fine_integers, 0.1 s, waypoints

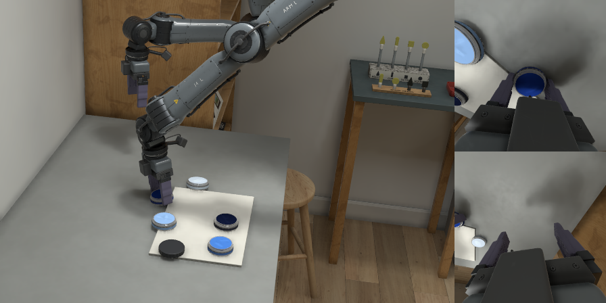R 400 -294 186, 0 0 -100, 0 -100 0, 94. L 418 14 21, -13 7 -99, 12 -99 -9, 63. Base. Camera 942 1571 1009, -37 -81 -46, -92 38 7
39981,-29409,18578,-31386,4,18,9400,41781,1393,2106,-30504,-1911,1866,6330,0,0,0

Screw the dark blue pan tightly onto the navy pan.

39968,-29419,18580,-31422,5,-93,9400,42054,1320,3107,-30465,-1882,1951,5200,17,2,-6
